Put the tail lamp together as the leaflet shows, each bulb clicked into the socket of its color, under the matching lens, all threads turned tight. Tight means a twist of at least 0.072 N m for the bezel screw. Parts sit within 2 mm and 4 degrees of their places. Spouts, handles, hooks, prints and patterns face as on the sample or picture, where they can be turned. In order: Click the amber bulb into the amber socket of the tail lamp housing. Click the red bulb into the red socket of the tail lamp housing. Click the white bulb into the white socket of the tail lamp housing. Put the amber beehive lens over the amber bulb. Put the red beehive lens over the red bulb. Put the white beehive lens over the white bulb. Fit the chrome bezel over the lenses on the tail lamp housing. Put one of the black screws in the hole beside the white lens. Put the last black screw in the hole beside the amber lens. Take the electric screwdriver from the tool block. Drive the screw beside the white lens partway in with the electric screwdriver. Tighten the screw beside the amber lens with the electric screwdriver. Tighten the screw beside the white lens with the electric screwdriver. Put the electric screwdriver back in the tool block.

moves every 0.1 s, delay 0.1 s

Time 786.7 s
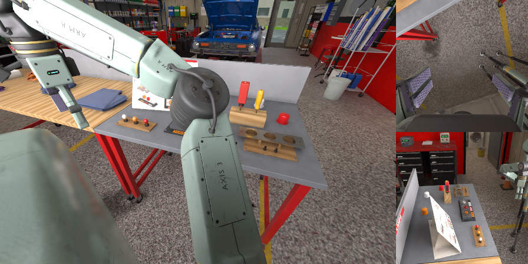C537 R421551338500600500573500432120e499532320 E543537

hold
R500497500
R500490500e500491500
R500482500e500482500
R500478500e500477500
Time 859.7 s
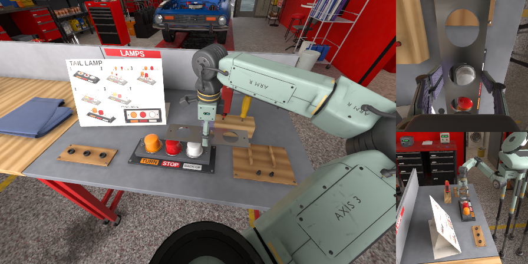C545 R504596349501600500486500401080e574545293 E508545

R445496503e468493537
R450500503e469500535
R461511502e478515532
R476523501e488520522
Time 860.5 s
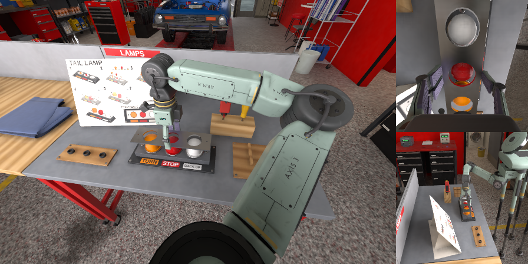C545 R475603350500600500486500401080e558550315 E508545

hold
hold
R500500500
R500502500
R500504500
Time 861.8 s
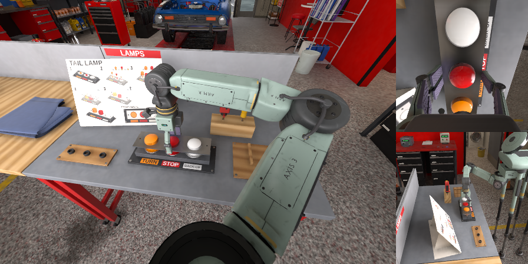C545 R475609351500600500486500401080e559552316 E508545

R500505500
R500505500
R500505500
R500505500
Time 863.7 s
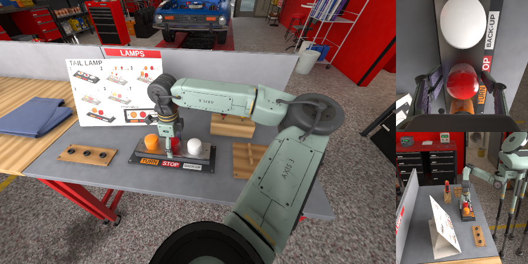C545 R475616351500600500486500401084e559555317 E508545

hold
R500499500
R500494500
R500487500
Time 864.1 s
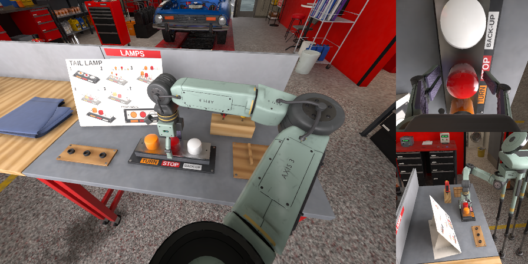C545 R475615351500600500486500401090e559555317 E508545

R500475500
R501464499
R506459498
R513462496500500500460
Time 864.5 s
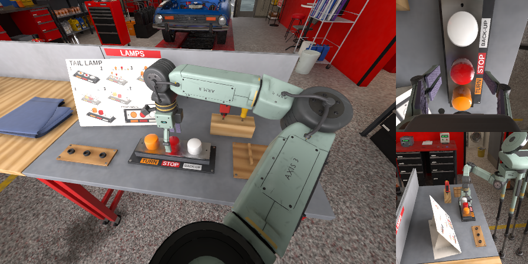C545 R475604350500600500486500401090e559551315 E508545

R526475492500500500460
R538490488499500500460
R547501486499500500460
R549507485500500500460
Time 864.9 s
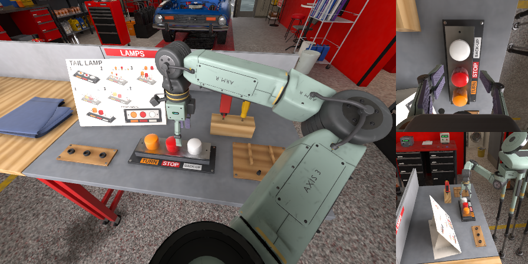C545 R488595347499600500486500401072e565548307 E508545

R550510484500500499460
R551509484499500499463
R550509485e526508453
R551510485e522501447
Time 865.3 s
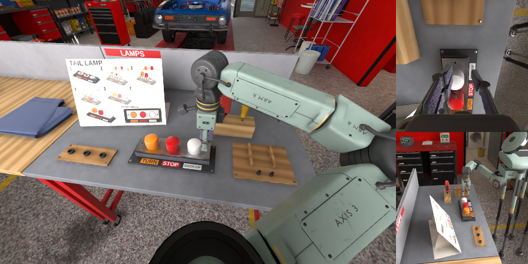C545 R509598340500600500486500401037e579554290 E508545

R551509484e519505448
R551509484e516510450
R551509484e510502449
R551509484e507501449
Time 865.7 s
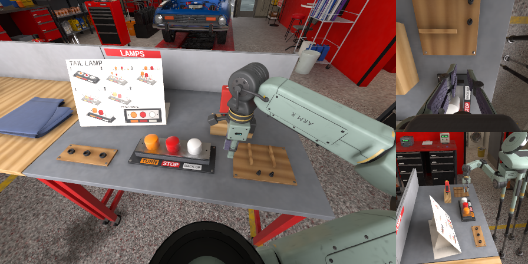C545 R530603333499600500486500401022e587557268 E508545

R551508484e505507453
R548510485
R539515488
R528519492
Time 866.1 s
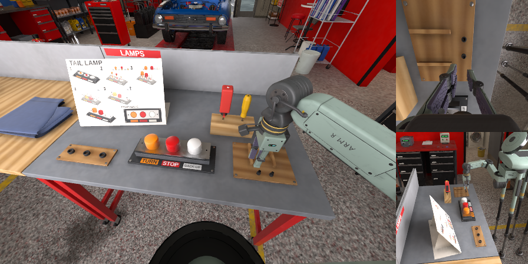C545 R551607327499600500486500401022e590560248 E508545

R516519496
R506515499
R501508499
R500502500
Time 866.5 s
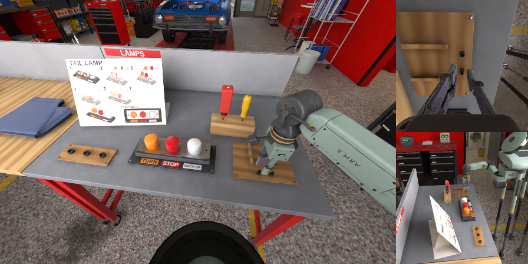C545 R557614325500600500486500401022e590566242 E508545

R500500500
hold
R500501500500500500493
R499504500
R499508500
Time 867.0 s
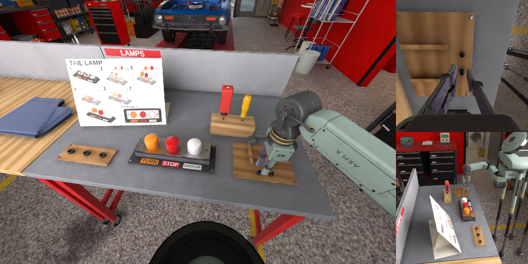C545 R557614325500600500486500401018e590566242 E508545

R499510500
R499509500
R500505500
R500502500
